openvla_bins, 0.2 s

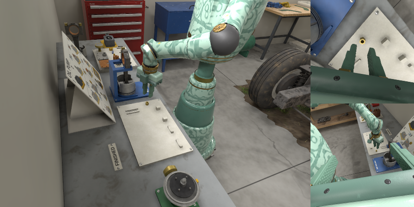R -17 -577 966, 22 88 -42, -95 9 -31, 110. L -34 -48 918, -9 77 63, 77 46 -45, 24. Base. Camera 612, 8 -77 -63

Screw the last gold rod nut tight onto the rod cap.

128 128 128 128 128 128 255 128 128 128 128 128 127 57 128 128 128
